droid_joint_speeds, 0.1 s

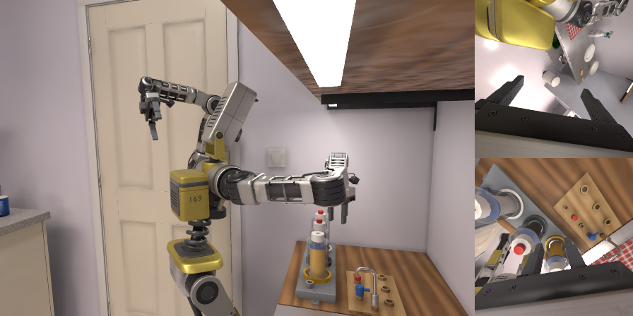R joints 105 66 -94 113 -81 97 30, 394 -293 220, 1 0 -100, 29 -96 0, 40. L joints 165 -8 -3 94 131 -98 -9, -171 33 558, 2 -64 -76, -1 -77 64, 110. Torso joints 403. Base. Camera -388 -1147 586, 41 90 -12, 91 -42 -2

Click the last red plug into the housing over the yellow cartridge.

[-0.34, 0.24, -0.13, -0.29, -0.32, -0.32, -0.55, 0.64, 0.00, 0.00, 0.00, 0.00, 0.00, 0.00, 0.00, 0.00, 0.000, 0.000, 0.000, 0.00]
